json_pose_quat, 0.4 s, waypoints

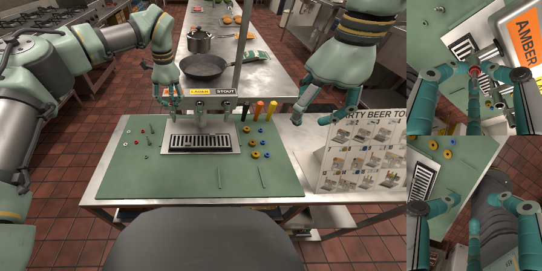R 377 -228 1146, 0 0 -100, -100 -3 0, 45, tips 0 -31 147, 26 15 146, -26 15 146. L 602 120 1016, 0 0 -100, 100 1 0, 21, tips 0 19 147, 15 -9 146, -16 -10 145. Base. Head 0 48. Camera 105 -1 1383, 67 0 -75, 0 -100 0
{"right": {"position": [0.377, -0.228, 1.146], "rotation": [0.001, 0.717, -0.697, 0.001], "gripper": 0.045, "thumb": [0.000, -0.031, 0.147], "index": [0.026, 0.015, 0.146], "middle": [-0.026, 0.015, 0.146]}, "left": {"position": [0.602, 0.120, 1.016], "rotation": [0.001, -0.703, -0.711, -0.001], "gripper": 0.021, "thumb": [0.000, 0.019, 0.147], "index": [0.015, -0.009, 0.146], "middle": [-0.016, -0.010, 0.145]}, "base": [0.000, 0.000, 0.000], "head": [0.001, 0.836]}

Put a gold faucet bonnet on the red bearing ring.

{"right": {"index": [0.027, 0.016, 0.146], "middle": [-0.027, 0.015, 0.146]}, "left": {"position": [0.601, 0.119, 1.031], "gripper": 0.027, "thumb": [0.000, 0.021, 0.147], "index": [0.019, -0.011, 0.146], "middle": [-0.019, -0.011, 0.146]}}
